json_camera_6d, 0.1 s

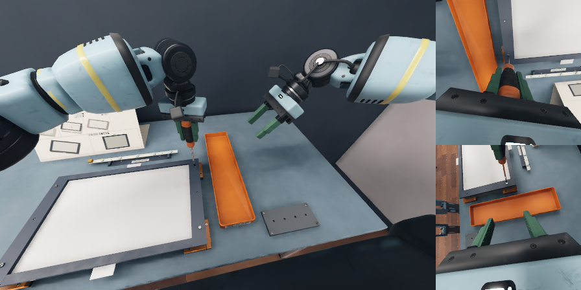R 119 -56 452, -63 62 46, -18 -70 69, 62. L -87 -26 444, 0 71 70, -99 -11 11, 29. Base. Head -10 45. Camera 492, 0 -71 -70
{"right": {"position": [0.119, -0.056, 0.452], "rotation": [-0.752, -0.357, -0.554, -0.178, -0.699, 0.693], "gripper": 0.062}, "left": {"position": [-0.087, -0.026, 0.444], "rotation": [-0.153, 0.694, -0.703, -0.988, -0.105, 0.112], "gripper": 0.029}, "base": [0.000, 0.000, 0.000], "head": [-0.178, 0.780]}

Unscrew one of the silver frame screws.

{"right": {"position": [0.119, -0.057, 0.452], "rotation": [-0.752, -0.357, -0.555, -0.178, -0.699, 0.692], "gripper": 0.062}, "left": {"position": [-0.086, -0.024, 0.446], "rotation": [-0.490, 0.616, -0.617, -0.872, -0.342, 0.350], "gripper": 0.000}, "base": [0.000, 0.000, 0.000], "head": [-0.178, 0.780]}
